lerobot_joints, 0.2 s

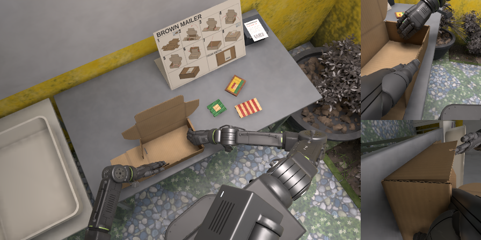R joints -3 53 -37 115 23 -26 -37, 425 -197 811, 64 -16 -75, 23 97 -1, 3, tips 8 32 102, 16 48 103, 3 49 104, -10 49 102, -24 49 91. L joints 37 35 -63 90 91 -70 -16, 364 65 830, -63 -5 -78, -33 92 20, 26, tips 47 -87 63, 22 -121 80, 3 -129 85, -14 -119 85, -33 -102 73. Torso joints 780. Base. Camera 145 100 2050, 28 -22 -93, -62 -78 0
{"right_j1.pos": -2.8, "right_j2.pos": 52.5, "right_j3.pos": -37.5, "right_j4.pos": 114.8, "right_j5.pos": 22.7, "right_j6.pos": -25.8, "right_j7.pos": -37.4, "right_grip.pos": 4, "right_thumb_x.pos": 8.0, "right_thumb_y.pos": 32.4, "right_thumb_z.pos": 102.2, "right_index_x.pos": 15.7, "right_index_y.pos": 48.1, "right_index_z.pos": 102.9, "right_middle_x.pos": 2.9, "right_middle_y.pos": 48.5, "right_middle_z.pos": 104.4, "right_ring_x.pos": -10.1, "right_ring_y.pos": 48.7, "right_ring_z.pos": 102.1, "right_little_x.pos": -23.6, "right_little_y.pos": 48.7, "right_little_z.pos": 91.4, "left_j1.pos": 37.5, "left_j2.pos": 35.1, "left_j3.pos": -63.4, "left_j4.pos": 90.3, "left_j5.pos": 90.6, "left_j6.pos": -70.4, "left_j7.pos": -16.3, "left_grip.pos": 32, "left_thumb_x.pos": 46.6, "left_thumb_y.pos": -86.8, "left_thumb_z.pos": 62.8, "left_index_x.pos": 21.7, "left_index_y.pos": -121.1, "left_index_z.pos": 80.5, "left_middle_x.pos": 3.1, "left_middle_y.pos": -129.1, "left_middle_z.pos": 85.4, "left_ring_x.pos": -14.5, "left_ring_y.pos": -119.1, "left_ring_z.pos": 85.2, "left_little_x.pos": -33.1, "left_little_y.pos": -102.3, "left_little_z.pos": 72.9, "t1.pos": 780.4, "forward.pos": 0.0, "left.pos": 0.0, "turn_left.pos": 0.0}

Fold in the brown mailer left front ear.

{"right_j1.pos": -2.6, "right_j2.pos": 52.0, "right_j3.pos": -38.0, "right_j4.pos": 113.4, "right_j5.pos": 22.6, "right_j6.pos": -24.6, "right_j7.pos": -38.1, "right_grip.pos": 0, "right_thumb_x.pos": 17.9, "right_thumb_y.pos": 67.7, "right_thumb_z.pos": 79.1, "right_index_x.pos": 16.7, "right_index_y.pos": 33.4, "right_index_z.pos": 95.7, "right_middle_x.pos": 3.8, "right_middle_y.pos": 37.7, "right_middle_z.pos": 99.6, "right_ring_x.pos": -10.1, "right_ring_y.pos": 42.8, "right_ring_z.pos": 100.0, "right_little_x.pos": -22.6, "right_little_y.pos": 46.8, "right_little_z.pos": 90.8, "left_j1.pos": 37.0, "left_j2.pos": 37.2, "left_j3.pos": -62.1, "left_j4.pos": 90.5, "left_j5.pos": 89.7, "left_j6.pos": -67.9, "left_j7.pos": -17.5, "left_grip.pos": 32, "left_thumb_x.pos": 46.5, "left_thumb_y.pos": -86.8, "left_thumb_z.pos": 62.8, "left_index_x.pos": 22.8, "left_index_y.pos": -120.9, "left_index_z.pos": 80.7, "left_middle_x.pos": 4.1, "left_middle_y.pos": -129.1, "left_middle_z.pos": 85.4, "left_ring_x.pos": -14.7, "left_ring_y.pos": -121.8, "left_ring_z.pos": 81.6, "left_little_x.pos": -33.6, "left_little_y.pos": -103.6, "left_little_z.pos": 70.8, "t1.pos": 780.0, "forward.pos": -0.1, "left.pos": -0.1, "turn_left.pos": 0.0}
